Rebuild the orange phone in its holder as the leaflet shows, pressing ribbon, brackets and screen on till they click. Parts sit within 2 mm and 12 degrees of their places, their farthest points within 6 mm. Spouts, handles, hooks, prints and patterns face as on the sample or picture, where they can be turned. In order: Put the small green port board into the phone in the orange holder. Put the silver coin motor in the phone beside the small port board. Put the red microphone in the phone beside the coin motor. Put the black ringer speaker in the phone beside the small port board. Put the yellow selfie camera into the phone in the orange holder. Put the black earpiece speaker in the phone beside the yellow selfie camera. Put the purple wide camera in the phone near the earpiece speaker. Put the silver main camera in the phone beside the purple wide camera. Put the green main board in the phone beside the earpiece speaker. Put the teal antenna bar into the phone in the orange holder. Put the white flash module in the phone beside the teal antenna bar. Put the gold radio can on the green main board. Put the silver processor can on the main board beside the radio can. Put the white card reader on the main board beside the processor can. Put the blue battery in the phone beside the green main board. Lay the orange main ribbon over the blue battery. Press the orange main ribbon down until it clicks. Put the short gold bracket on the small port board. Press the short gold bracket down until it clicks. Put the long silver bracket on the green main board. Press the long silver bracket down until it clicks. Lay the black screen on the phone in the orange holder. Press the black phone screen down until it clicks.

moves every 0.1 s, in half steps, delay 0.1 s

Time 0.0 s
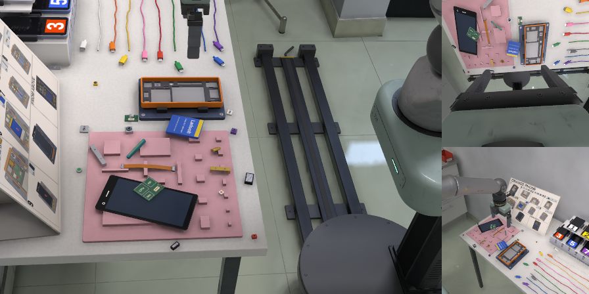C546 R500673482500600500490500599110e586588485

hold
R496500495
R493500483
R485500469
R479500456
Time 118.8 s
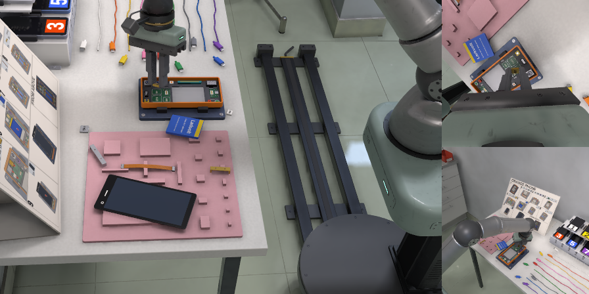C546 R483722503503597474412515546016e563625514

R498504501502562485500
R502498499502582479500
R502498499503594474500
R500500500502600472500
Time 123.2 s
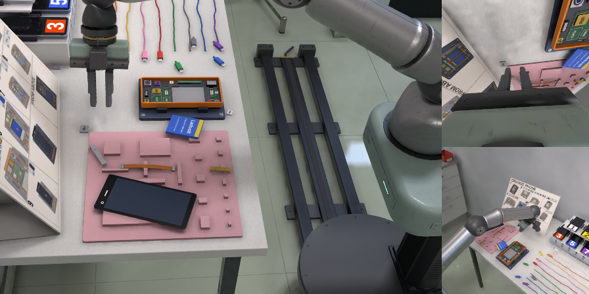C546 R454720481502592462600500504019e543646492

R465536473494502502500
R481532487496502501500
R493526496
R498514501498502501500
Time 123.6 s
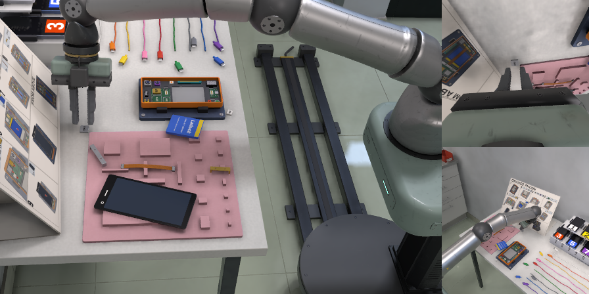C546 R448727475501591458600500502019e536661491

hold
R500500500
hold
hold
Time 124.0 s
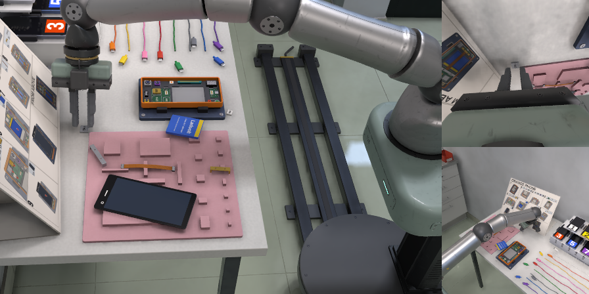C546 R448728475501591458600500502019e536661492

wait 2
R500504500500498500500
R501510502
R501512502500498500500
R500508500
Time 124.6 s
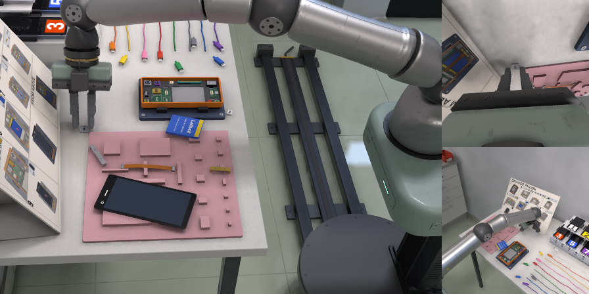C546 R448729476501591458600500503019e536662492

R500508500
R500506500
hold
R500502500500500500496
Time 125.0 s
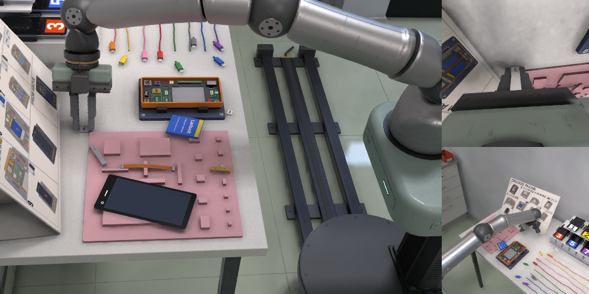C546 R448730476501591458600500503019e536663492

hold
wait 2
R500488500
R502474501
R510458505
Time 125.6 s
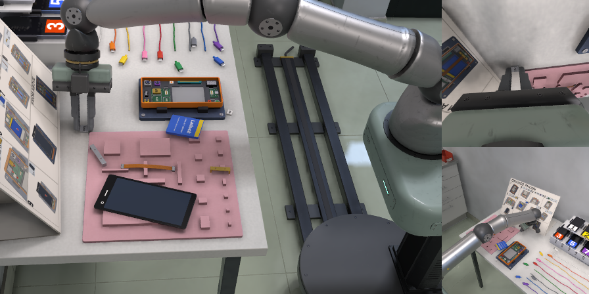C546 R448730476501591458600500503017e536662492

R523448514500498500500
R548456528500496500500
R570472540500496500500
R581486547500496500500
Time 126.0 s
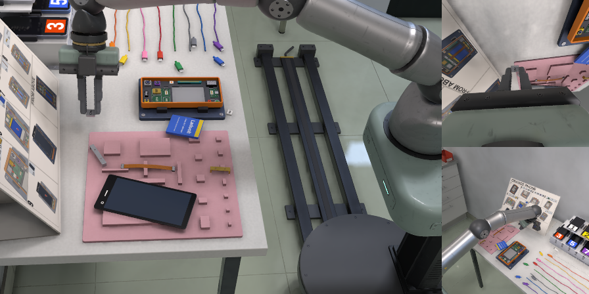C546 R454720479502591458600500505017e541650493

R584496550500496500500
R581502547501496498500
R573506543501496498500
R561512536
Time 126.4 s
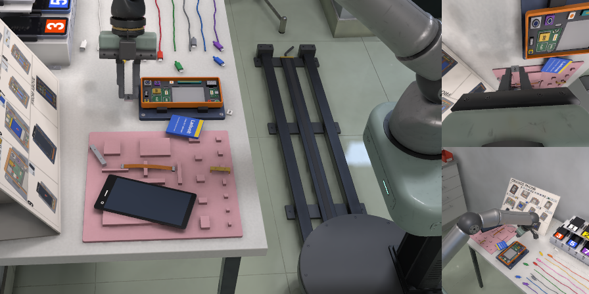C546 R472718490503591458600500507017e552632496

R548514529500498500500
R532514518
R518510511
R508506506
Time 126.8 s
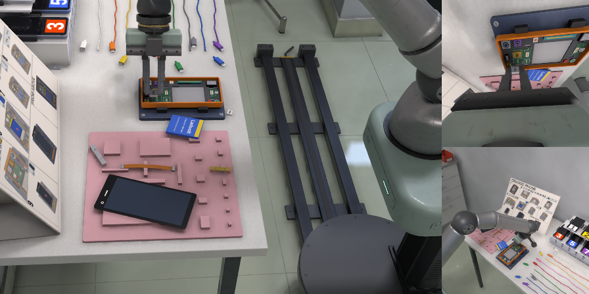C546 R482721496503591458600501509017e558626499

hold
hold
hold
R500506500500498500500
R500512500
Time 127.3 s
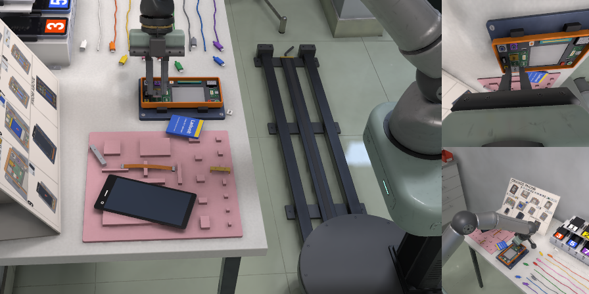C546 R483722497504591458600500509017e558626499

R500514500
R500510500
R500508500
R500508500
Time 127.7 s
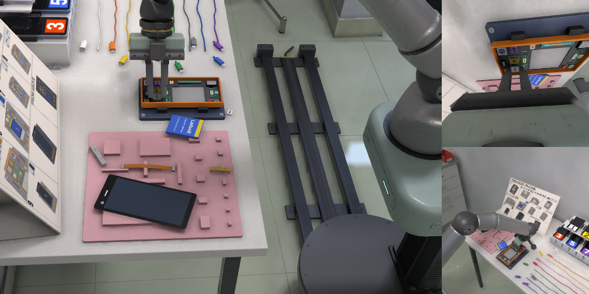C546 R484724497504591458600500510017e557627499

hold
hold
R500502500499500498506
hold
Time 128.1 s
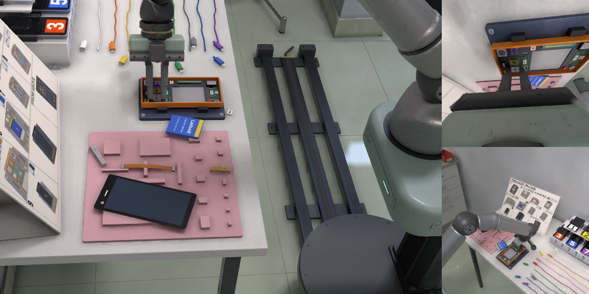C546 R483725497504591458600500510017e557627499

hold
hold
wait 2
R502486499501498502500
R506474500501494504500
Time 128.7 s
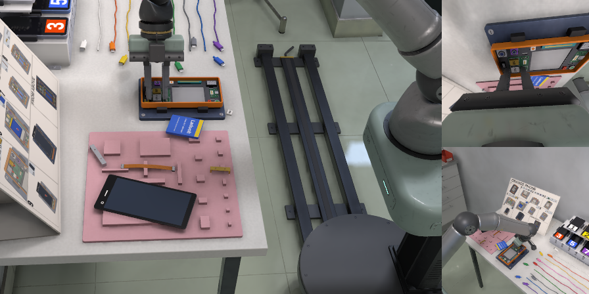C546 R484725497505591458600500510023e556628499

R520472498507484508500
R532478497510472512497
R541484496512466513500
R543492498512466513500
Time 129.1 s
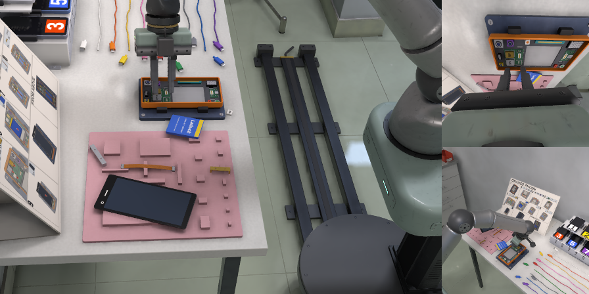C546 R488720496504592462597505522020e562622498

R547496497512466513500
R545498497512466511500
R545500497512466511500
R546500499511466509500
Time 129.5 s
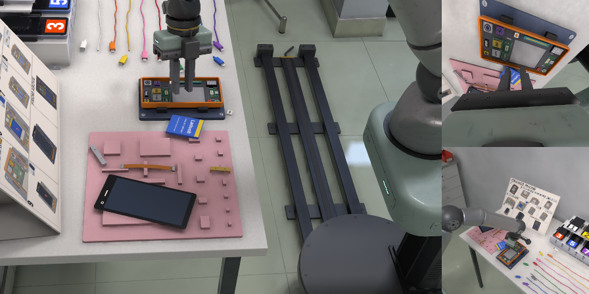C546 R498719496503596472587511548020e571614495

R546498499513466509500
R545500497513466509500
R546500495512466507500
R545500497512466505500
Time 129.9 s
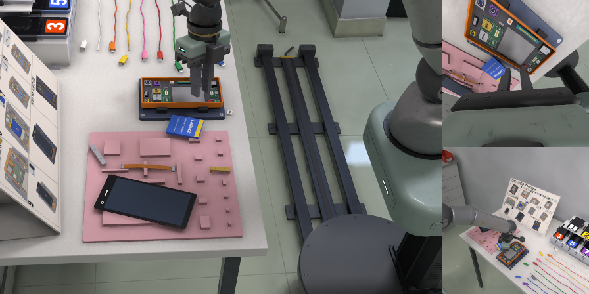C546 R508719495501598482570512570020e579608493

R543502498514464504500
R546504499514464504500
R545508497514466504500
R541512498511466503500
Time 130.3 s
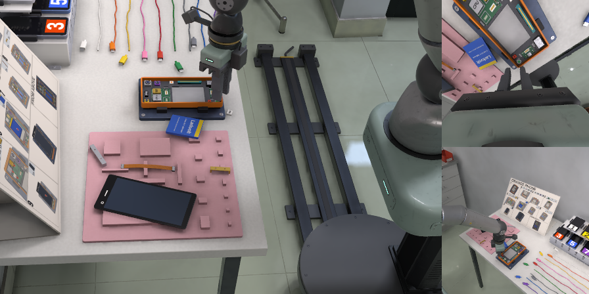C546 R518719495501600492548506587020e587604491

R529516498509474502500
R515518500506484500500
R506512498504492499500
hold
